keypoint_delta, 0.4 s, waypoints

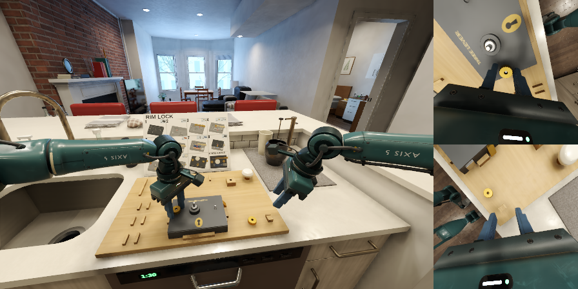R 182 334 357, -28 94 20, 30 -11 95, 41. L -126 381 355, 0 100 0, -53 1 -85, 34. Base. Camera 1359, 0 41 91, 100 0 0

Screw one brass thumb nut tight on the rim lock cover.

R500500500 L500500500547500494454501505
